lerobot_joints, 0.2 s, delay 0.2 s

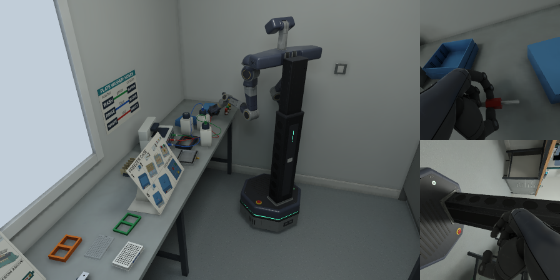R joints -22 28 128 42 -66 -82 104, 150 -173 628, 0 71 -71, -100 -6 -6, 13, tips 17 27 106, 17 67 108, 6 43 74, -10 41 66, -22 39 60. L joints 24 -1 -19 92 -27 -57 71, 483 299 837, 30 -14 -94, -47 -88 -2, 2, tips 16 -33 106, 24 -57 107, 6 -44 67, -10 -40 60, -21 -40 54. Torso joints 680. Base. Camera -1568 1347 1906, 78 -38 -49, -45 -89 -2
{"right_j1.pos": -22.4, "right_j2.pos": 27.5, "right_j3.pos": 127.6, "right_j4.pos": 41.5, "right_j5.pos": -66.0, "right_j6.pos": -82.0, "right_j7.pos": 103.7, "right_grip.pos": 14, "right_thumb_x.pos": 17.2, "right_thumb_y.pos": 27.0, "right_thumb_z.pos": 106.1, "right_index_x.pos": 17.2, "right_index_y.pos": 67.4, "right_index_z.pos": 107.7, "right_middle_x.pos": 6.0, "right_middle_y.pos": 43.4, "right_middle_z.pos": 74.3, "right_ring_x.pos": -9.9, "right_ring_y.pos": 40.6, "right_ring_z.pos": 65.6, "right_little_x.pos": -21.5, "right_little_y.pos": 39.3, "right_little_z.pos": 59.5, "left_j1.pos": 23.7, "left_j2.pos": -1.1, "left_j3.pos": -18.5, "left_j4.pos": 92.0, "left_j5.pos": -26.9, "left_j6.pos": -56.9, "left_j7.pos": 71.1, "left_grip.pos": 2, "left_thumb_x.pos": 16.0, "left_thumb_y.pos": -33.3, "left_thumb_z.pos": 106.4, "left_index_x.pos": 24.1, "left_index_y.pos": -56.9, "left_index_z.pos": 107.0, "left_middle_x.pos": 6.5, "left_middle_y.pos": -44.1, "left_middle_z.pos": 67.1, "left_ring_x.pos": -9.8, "left_ring_y.pos": -40.2, "left_ring_z.pos": 59.6, "left_little_x.pos": -21.2, "left_little_y.pos": -39.7, "left_little_z.pos": 54.2, "t1.pos": 680.1, "forward.pos": 0.0, "left.pos": 0.0, "turn_left.pos": 0.0}

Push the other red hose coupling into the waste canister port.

{"right_j1.pos": -22.3, "right_j2.pos": 27.5, "right_j3.pos": 127.6, "right_j4.pos": 41.5, "right_j5.pos": -66.0, "right_j6.pos": -82.0, "right_j7.pos": 103.7, "right_grip.pos": 14, "right_thumb_x.pos": 17.2, "right_thumb_y.pos": 27.0, "right_thumb_z.pos": 106.0, "right_index_x.pos": 17.0, "right_index_y.pos": 67.7, "right_index_z.pos": 108.1, "right_middle_x.pos": 5.7, "right_middle_y.pos": 43.7, "right_middle_z.pos": 74.7, "right_ring_x.pos": -9.9, "right_ring_y.pos": 40.6, "right_ring_z.pos": 65.7, "right_little_x.pos": -20.9, "right_little_y.pos": 39.7, "right_little_z.pos": 58.7, "left_j1.pos": 21.4, "left_j2.pos": -0.1, "left_j3.pos": -19.7, "left_j4.pos": 107.2, "left_j5.pos": -33.6, "left_j6.pos": -76.5, "left_j7.pos": 55.4, "left_grip.pos": 0, "left_thumb_x.pos": 19.7, "left_thumb_y.pos": -45.1, "left_thumb_z.pos": 98.8, "left_index_x.pos": 20.4, "left_index_y.pos": -47.3, "left_index_z.pos": 101.2, "left_middle_x.pos": 6.5, "left_middle_y.pos": -45.2, "left_middle_z.pos": 63.1, "left_ring_x.pos": -9.8, "left_ring_y.pos": -41.2, "left_ring_z.pos": 56.6, "left_little_x.pos": -21.2, "left_little_y.pos": -40.7, "left_little_z.pos": 52.2, "t1.pos": 680.1, "forward.pos": 0.0, "left.pos": 0.0, "turn_left.pos": 0.0}
